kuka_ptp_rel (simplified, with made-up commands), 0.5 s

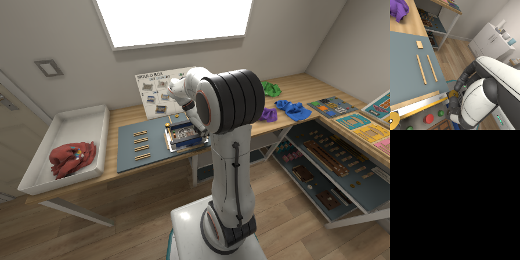R joints -2 15 106 -57 108 113, 477 -89 84, 1 -1 -100, -75 -67 0, 7, tips 25 47 154, 25 86 157, 9 64 89, -14 61 79, -31 59 72. Torso joints 403. Base. Camera 16 130 669, 64 -23 -74, -34 -94 0

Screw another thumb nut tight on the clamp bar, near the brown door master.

PTP_REL {A1 13.68, A2 7.91, A3 -11.30, A4 21.55, A5 12.41, A6 35.02}
GRIP(0.0)
SET_thumb({thumb_x -0.8, thumb_y -3.1, thumb_z 1.5})
SET_index({index_x -0.5, index_y 1.3, index_z 0.6})
